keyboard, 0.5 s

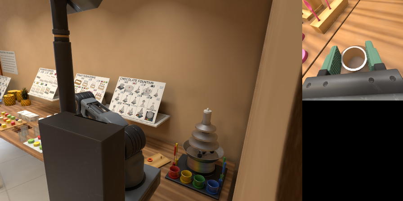R -371 662 1049, -1 34 94, 100 0 1, 50. Base. Camera 727, 1 28 96, 100 -4 0

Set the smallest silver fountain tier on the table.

> f4 x10
